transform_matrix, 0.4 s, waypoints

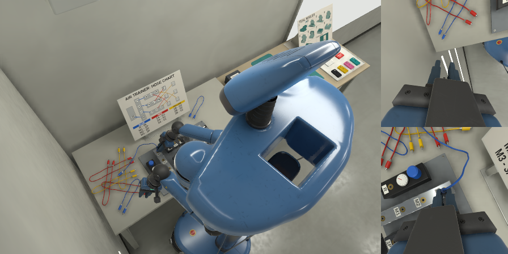R 512 51 69, 23 50 -84, 91 -41 0, 12. L 293 325 257, 19 41 -89, -60 -67 -43, 22. Base. Camera -149 500 1586, 36 -39 -85, -70 -72 4
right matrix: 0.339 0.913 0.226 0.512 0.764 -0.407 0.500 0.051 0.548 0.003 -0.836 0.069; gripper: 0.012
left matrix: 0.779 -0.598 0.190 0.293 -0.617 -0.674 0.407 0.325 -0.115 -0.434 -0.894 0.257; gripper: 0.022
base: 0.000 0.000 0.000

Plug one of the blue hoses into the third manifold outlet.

right matrix: 0.340 0.914 0.222 0.509 0.768 -0.406 0.496 0.050 0.543 0.002 -0.840 0.057; gripper: 0.000
left matrix: 0.779 -0.599 0.189 0.293 -0.617 -0.674 0.406 0.325 -0.116 -0.433 -0.894 0.256
